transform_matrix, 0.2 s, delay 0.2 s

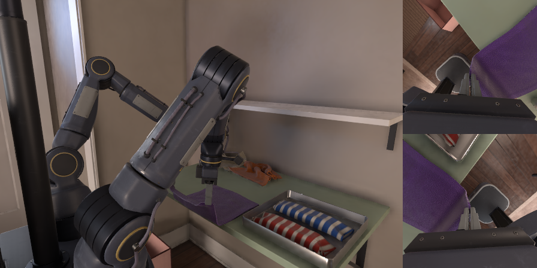R 419 -62 98, -9 -1 -100, -71 -70 7, 3. L 419 145 98, -9 0 -100, 70 -71 -7, 3. Base. Camera -93 -622 489, 64 74 -22, 76 -65 -1
right matrix: 0.702 -0.707 -0.091 0.419 -0.710 -0.704 -0.005 -0.062 -0.060 0.068 -0.996 0.098; gripper: 0.003
left matrix: 0.705 0.703 -0.094 0.419 0.706 -0.708 0.002 0.145 -0.065 -0.068 -0.996 0.098; gripper: 0.003
base: 0.000 0.000 0.000

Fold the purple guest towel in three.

right matrix: 0.691 -0.694 -0.202 0.455 -0.709 -0.706 -0.001 -0.063 -0.142 0.144 -0.979 0.099; gripper: 0.001
left matrix: 0.694 0.691 -0.203 0.454 0.706 -0.708 0.005 0.145 -0.141 -0.147 -0.979 0.098; gripper: 0.001
